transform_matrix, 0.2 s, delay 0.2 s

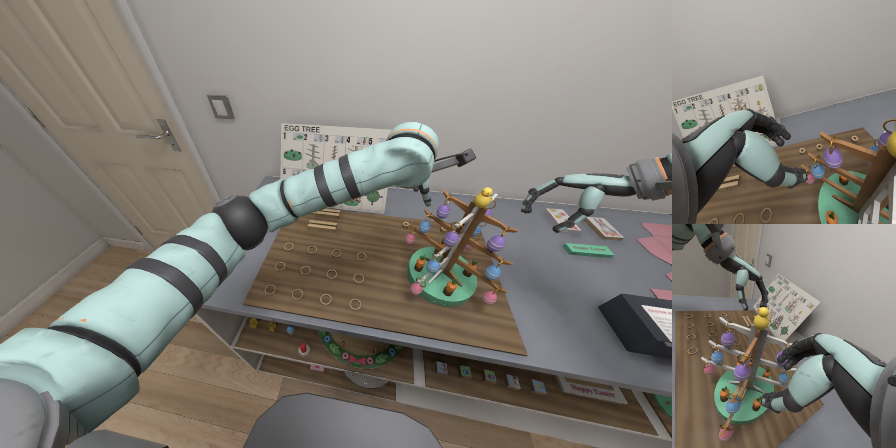R 488 -323 286, -23 37 -90, 83 56 2, 45, tips 12 11 104, 20 68 106, 5 68 105. L 548 -110 274, 12 -48 -87, -97 -25 0, 44, tips 12 -11 105, 20 -68 106, 5 -68 105. Base. Head 10 41. Camera 113 12 583, 70 13 -70, 17 -99 -1
right matrix: -0.510 0.828 -0.233 0.488 0.740 0.560 0.371 -0.323 0.438 0.017 -0.899 0.286; gripper: 0.045; thumb: 0.012 0.011 0.104; index: 0.020 0.068 0.106; middle: 0.005 0.068 0.105
left matrix: 0.217 -0.969 0.119 0.548 -0.844 -0.247 -0.477 -0.110 0.491 0.003 -0.871 0.274; gripper: 0.044; thumb: 0.012 -0.011 0.105; index: 0.020 -0.068 0.106; middle: 0.005 -0.068 0.105
base: 0.000 0.000 0.000
head: 0.167 0.709

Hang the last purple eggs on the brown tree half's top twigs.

right matrix: -0.510 0.828 -0.233 0.488 0.742 0.561 0.368 -0.334 0.436 0.015 -0.900 0.293; thumb: 0.012 0.010 0.104; middle: 0.005 0.067 0.105
left matrix: 0.219 -0.969 0.115 0.549 -0.845 -0.247 -0.474 -0.100 0.487 0.007 -0.873 0.277; gripper: 0.045; thumb: 0.013 -0.011 0.105
